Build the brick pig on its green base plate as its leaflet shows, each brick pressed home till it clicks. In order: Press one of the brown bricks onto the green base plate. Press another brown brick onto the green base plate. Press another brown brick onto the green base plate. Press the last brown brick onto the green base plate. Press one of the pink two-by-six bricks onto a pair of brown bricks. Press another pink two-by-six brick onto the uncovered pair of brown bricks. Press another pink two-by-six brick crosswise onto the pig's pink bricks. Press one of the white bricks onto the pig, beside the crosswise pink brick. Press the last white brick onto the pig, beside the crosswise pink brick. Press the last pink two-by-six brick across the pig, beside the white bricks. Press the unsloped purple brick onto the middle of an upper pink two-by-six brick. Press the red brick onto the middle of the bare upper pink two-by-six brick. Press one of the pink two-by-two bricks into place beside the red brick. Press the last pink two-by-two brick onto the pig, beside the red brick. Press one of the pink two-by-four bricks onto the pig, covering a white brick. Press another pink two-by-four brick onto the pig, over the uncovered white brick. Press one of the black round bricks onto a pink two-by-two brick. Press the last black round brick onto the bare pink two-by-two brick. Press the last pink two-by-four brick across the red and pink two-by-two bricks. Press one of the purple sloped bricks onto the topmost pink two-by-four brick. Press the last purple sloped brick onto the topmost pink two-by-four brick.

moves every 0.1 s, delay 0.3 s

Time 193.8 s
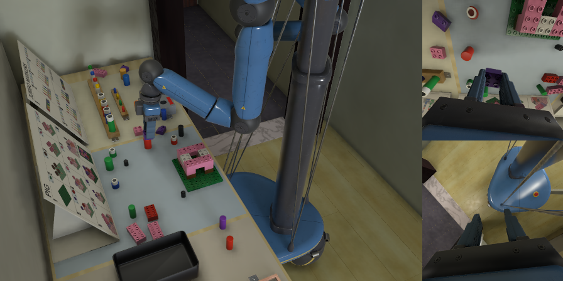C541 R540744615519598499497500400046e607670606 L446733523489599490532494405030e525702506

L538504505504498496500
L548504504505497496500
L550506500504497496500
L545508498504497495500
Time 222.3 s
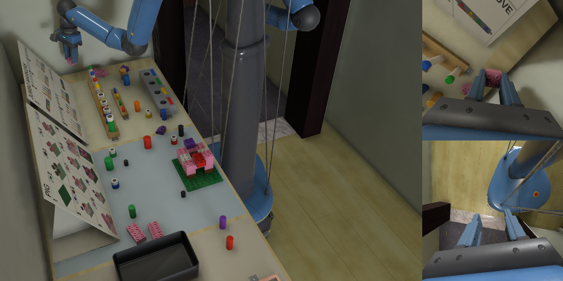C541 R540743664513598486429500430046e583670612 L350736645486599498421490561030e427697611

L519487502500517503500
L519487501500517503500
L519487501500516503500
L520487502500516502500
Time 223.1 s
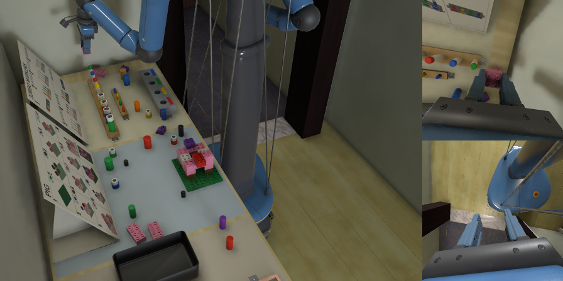C541 R540743664513598486429500430046e583670612 L367724647479598506463486592030e440701606

L508495500500506501500
L503497500500503500500
hold
hold
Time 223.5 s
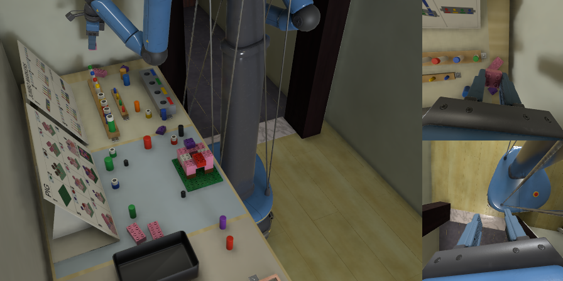C541 R540743664513598486429500430046e583670612 L373720648477597511482485597030e445702603

L500500500
B500500501
B496497509
B490493523
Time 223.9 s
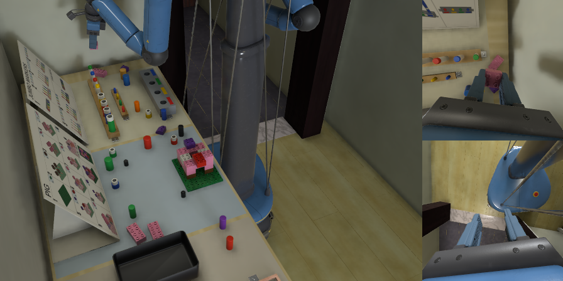C541 R540743664513598486429500430046e583670612 L374719648477597511485485598030e445702603

B484488540
B479484553
L503498499 B474481562
B472480567
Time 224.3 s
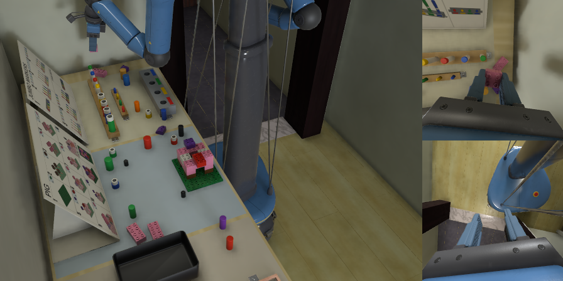C541 R540743665514598487432500427046e585670614 L375720641477597510480485597030e448702600

B473479567
B476481562
B479484554
B484488541
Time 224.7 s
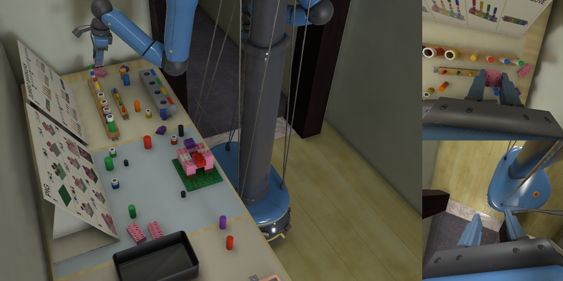C541 R545743667516598490447500415046e597670625 L388719612475597506462485591030e465702587

B490492526
B497498511
B500502506
B501505511
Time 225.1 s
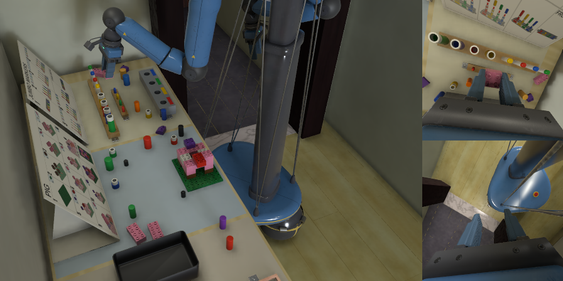C541 R548743670517598492461500408046e606670637 L400719592474597502449485585030e482702578

B500506521
B500509529
B499511537
B499513544
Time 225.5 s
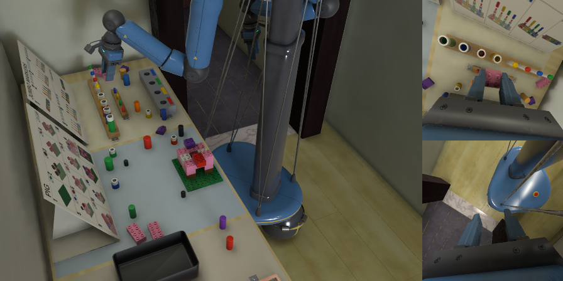C541 R545743669518598493464500407046e606670639 L400719587475597501446485583030e484702575

B499515551
B499517558
B499519564
B499520568
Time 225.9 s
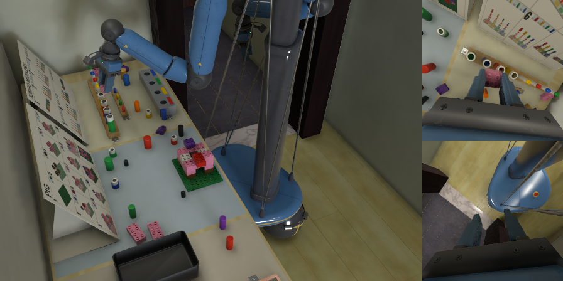C541 R537743665518598495475500403046e601670642 L403719566475597498437485576030e486702565

B499522572
B499523576
B499523579
B499523580
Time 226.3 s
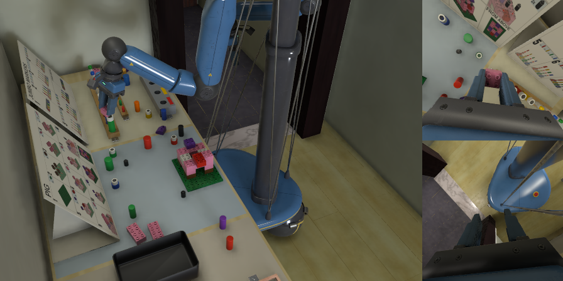C541 R523743656519598499495500400046e591670646 L411719532476597493423485562030e493702549

B499524581
B498524582
B498524580
B499523578
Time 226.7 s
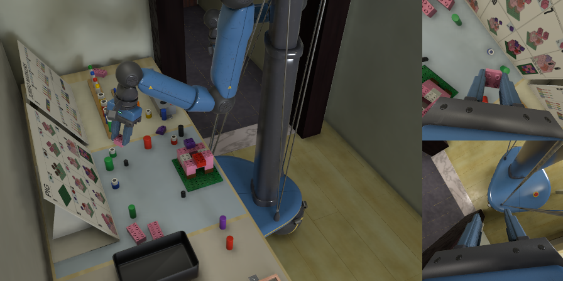C541 R509743641519598503519500402046e578670649 L431719494478597487410485541030e506702531

B499523576
B499522573
B499520568
B499518563
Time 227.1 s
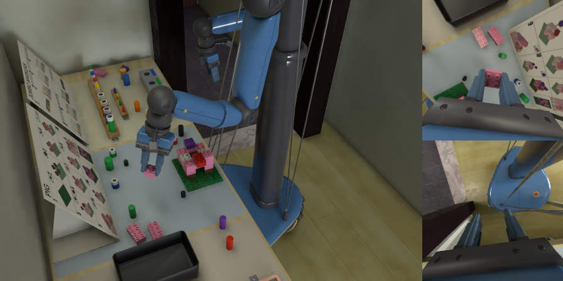C541 R499743624517598508542500409046e564670648 L459719462482597482403485518030e523702516

B499517557
B500515551
B500513544
B500511537
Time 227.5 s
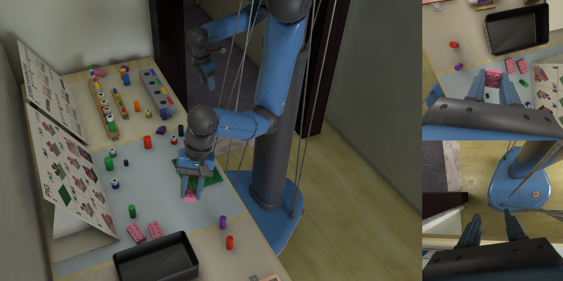C541 R494743608515598511560500420046e552670644 L488719441486597479401485498030e540702507

B500509529
B500506521
B500504513
hold
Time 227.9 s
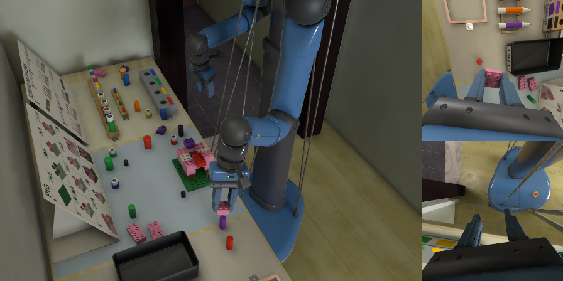C541 R493743597514598513570500428046e545670641 L508719431488597477402485485030e553702503

hold
B500500500
R500497500 L500497500
R500491500e500492500 L500492500e500492500
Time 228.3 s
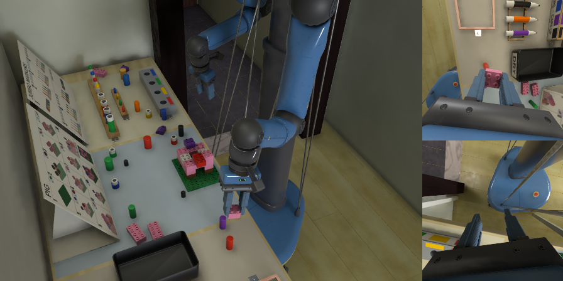C541 R493743595513598514572500431046e543670639 L514719429489597477403485482030e557702502

R500487500e500486499 L500487500e500485501
R500488500e500486499 L500487500e501485501
R500494500
hold
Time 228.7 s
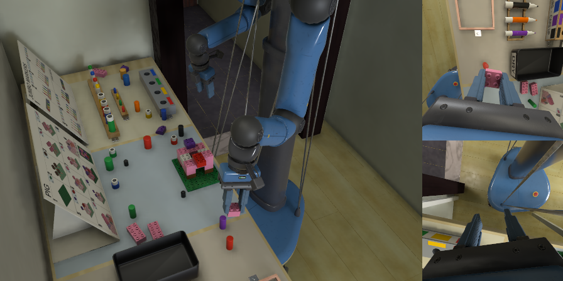C541 R493741595513598514572500431046e543669640 L514716429489597477403485482030e557701502

hold
hold
hold
L496501508500504500500
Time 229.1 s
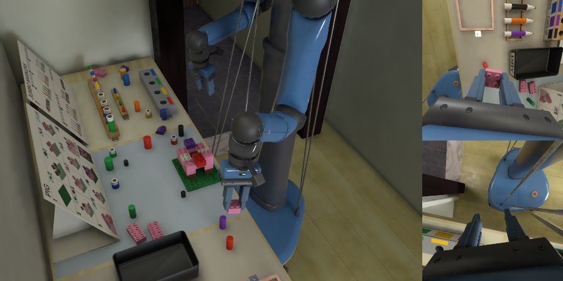C541 R493738595513598514572500431046e543665639 L514714430489597477403485482030e557697502

L491504517500508499500
L487506525500513498500
L484508530500516498500
L483508532500517498500
L483508532500518498500
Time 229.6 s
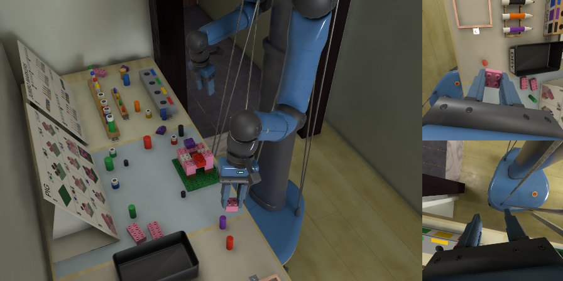C541 R493738595513598514572500431046e543665639 L512715433489597477402486488030e557697504

L483508532500518498500
L483508532500517498500
L484508532501517498500
L484507532501518498500
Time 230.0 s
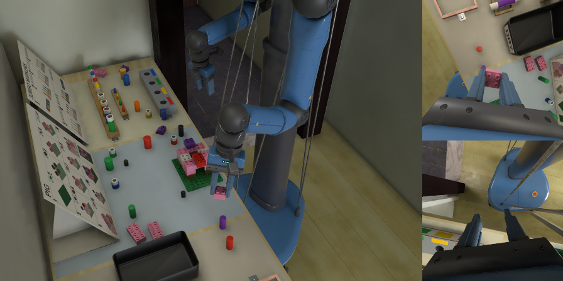C541 R493738595513598514572500431046e543665639 L504719446487597480401489513030e561698510

L485507532500517498500
L485508532500517499500
L485508532500518499500
L486508532500518499500
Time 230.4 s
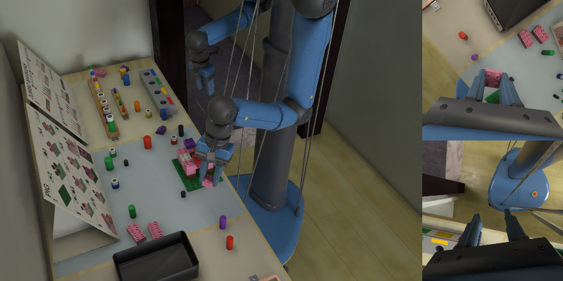C541 R493738595513598514572500431046e543665639 L496722460486598484408493539030e564698512

L486508533500517499500
L486509533500517499500
L487509533499517499500
L489510533499517499500
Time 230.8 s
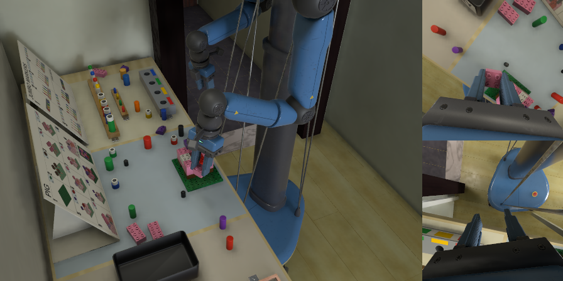C541 R493738595513598514572500431046e543665639 L490726474484598487422495562030e566697513

L490511531500517499500
L492511529500515498500
L494510524500512499500
L496508519500510499500
